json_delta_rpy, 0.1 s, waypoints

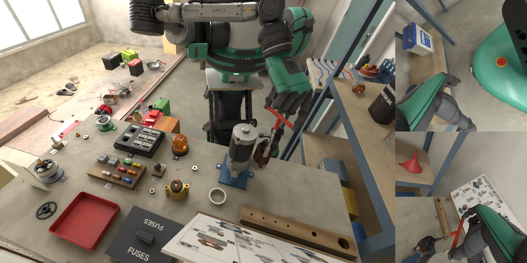R 535 -27 1170, 4 -2 -100, 94 35 4, 55, tips 14 -2 125, 14 92 126, 6 45 63, -10 43 56, -22 42 51. L 51 311 409, -48 2 -88, -88 1 48, 96, tips 15 12 123, 21 -106 124, 4 -106 125, -13 -107 122, -28 -104 102. Base. Camera 866 -256 1447, -71 6 -70, 6 100 1

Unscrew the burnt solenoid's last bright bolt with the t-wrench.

{"right": {"position": {"x": 0.4, "y": 0.2, "z": -0.8}, "rotation": {"roll": 0.1, "pitch": -0.5, "yaw": 0.0}, "grip": 0.44, "index": {"index_x": 0.0, "index_y": 0.7, "index_z": 0.5}, "middle": {"middle_x": 0.0, "middle_y": -0.4, "middle_z": 0.0}, "ring": {"ring_x": -0.1, "ring_y": 0.3, "ring_z": -0.3}, "little": {"little_x": 0.4, "little_y": 0.0, "little_z": 0.2}}, "left": {"position": {"x": -0.4, "y": 0.0, "z": -0.5}, "rotation": {"roll": 0.0, "pitch": -0.4, "yaw": 0.6}}, "base": {"forward": -0.2, "left": 0.6, "turn_left": 0.1}}
